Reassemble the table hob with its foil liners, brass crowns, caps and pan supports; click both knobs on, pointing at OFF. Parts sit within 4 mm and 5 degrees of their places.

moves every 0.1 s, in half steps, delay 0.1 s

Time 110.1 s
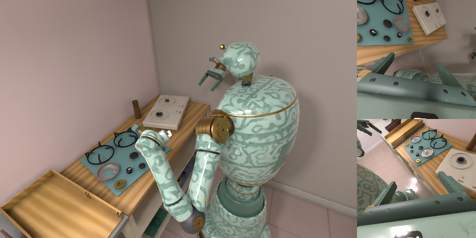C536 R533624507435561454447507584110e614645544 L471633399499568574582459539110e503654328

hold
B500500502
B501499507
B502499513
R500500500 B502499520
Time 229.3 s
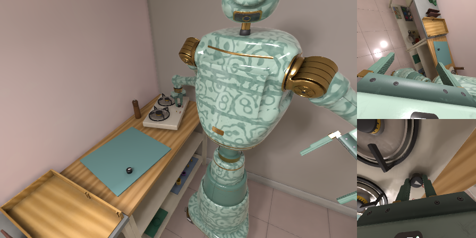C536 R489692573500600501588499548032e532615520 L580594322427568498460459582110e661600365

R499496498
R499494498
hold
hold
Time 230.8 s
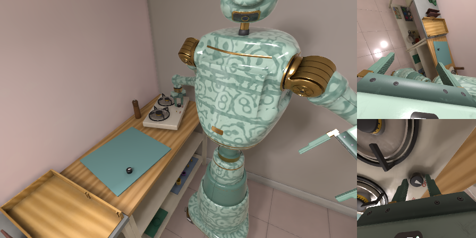C536 R489691572500600501588500548045e533615519 L580594323427568498460459582110e661600365

R498446494
R493430482
R479446453e525498490
R463470421e516514476
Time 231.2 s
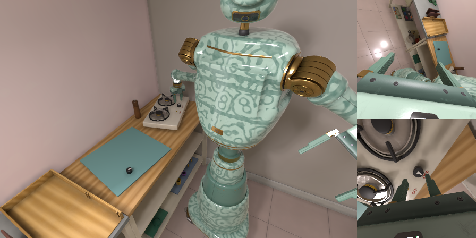C536 R488679570500600501588499548045e539612520 L580594323427568498460459582110e661600365

R455490402497498500500e510520471
R454498398497496500500e503522469
R453500396e496524470
R453500396500496500500e491524471
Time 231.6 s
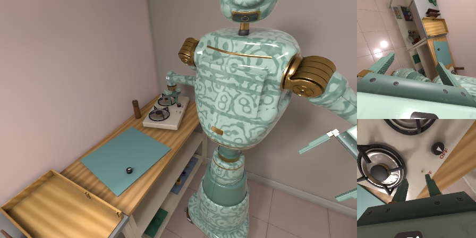C536 R478677549500600501587500549045e541616514 L580594323427568498460459582110e661600365

R453500399e485524473
R453500399497498500500e480526473
R454500398497498500500e474526472
R454500398500496500500e470528470
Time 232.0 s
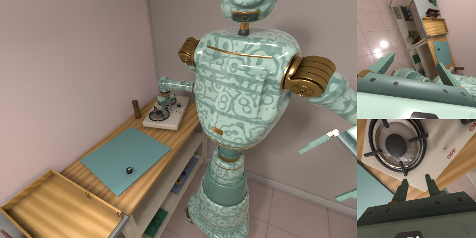C536 R468677526500600501586500551045e538622507 L580594323427568498460459582110e661600365

R453500399500496500500e465528470
R453500399e459528466
R454500400499496498500e455528462
R456500399e453528456
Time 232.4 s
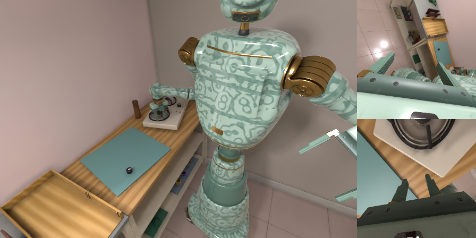C536 R458677504500600501585500553045e531628500 L580594323427568498460459582110e661600365

R454500400498498501500e452526451
R454498400498496501500e449522448
R454498398e446520444
R454500398500498500500e446516441
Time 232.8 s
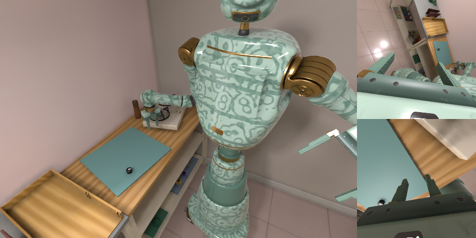C536 R448677482500600501583500555045e520633490 L580594323427568498460459582110e661600365

R456500399500496500500e447510440
R456498399
R454498400500498500500
R454500400500496500500
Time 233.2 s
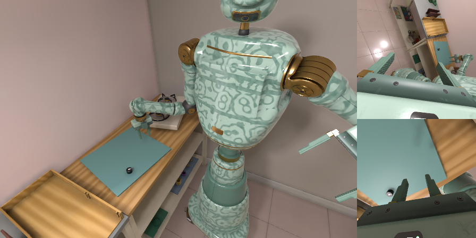C536 R438677459500600501582499557045e508636476 L580594323427568498460459582110e661600365

R456500399
R456500399498498501500
R454506400498496501500
R455518405
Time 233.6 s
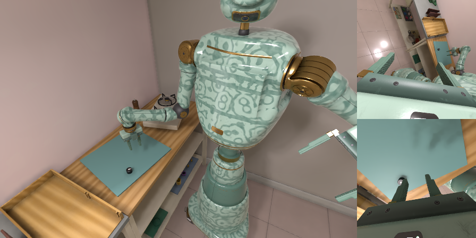C536 R427677437500600501581499559045e495634464 L580594323427568498460459582110e661600365

R462544417
R471566433
R482570460
R492564481
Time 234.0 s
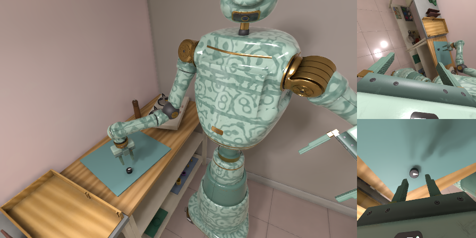C536 R420688420500600502580499560045e482629457 L580594323427568498460459582110e661600365

R498548494
R500530500
R501514502
R501504502
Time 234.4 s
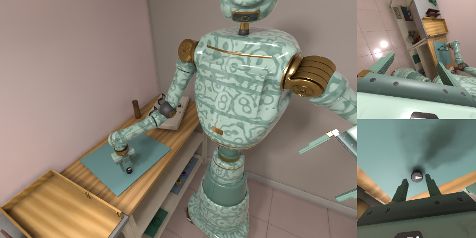C536 R419697419500600501580500560045e478628457 L580594323427568498460459582110e661600365

hold
hold
hold
R501512502
R501522504
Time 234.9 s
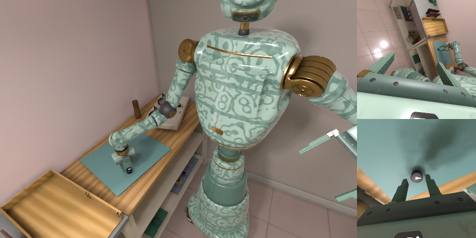C536 R419697419500600501580500560045e478628457 L580594323427568498460459582110e661600365

R501524504
R500520500
R502512499
hold
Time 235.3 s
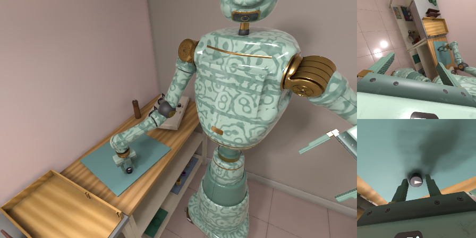C536 R419702419500600501580500560045e477627457 L580594323427568498460459582110e661600365

hold
R500498500500498500460
R500500500500498500460
R500500500500500500468
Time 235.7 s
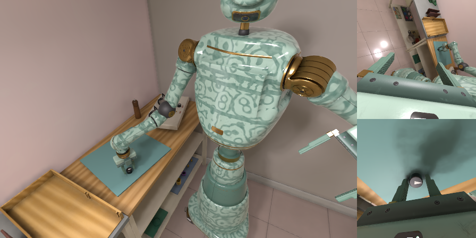C536 R419703419500600501580500560032e477627457 L580594323427568498460459582110e661600365

hold
hold
hold
R500486500
R500468500
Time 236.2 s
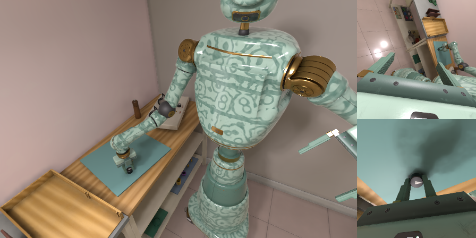C536 R419703419500600501580500560031e477627457 L580594323427568498460459582110e661600365

R500444500
R501422504
R507410515499502498500e529512491
R516414531499504498500
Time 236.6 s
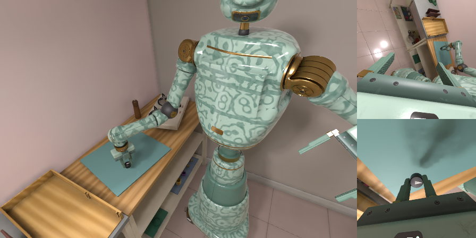C536 R419691419499600501580500560031e480629458 L580594323427568498460459582110e661600365

R528438560502508499500
R542466585502512499500
R549488597502514499500
R550498601502514499500
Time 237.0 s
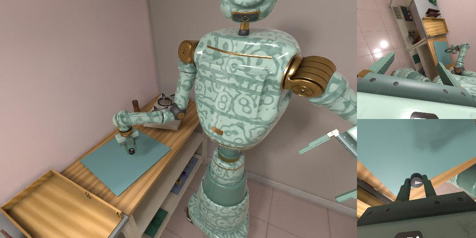C536 R425677431499600500583501555031e491633460 L580594322427568498460459582110e661600365

R551502603502514499500
R553502602502516499500
R550500601502516499500
R550502601502514499500
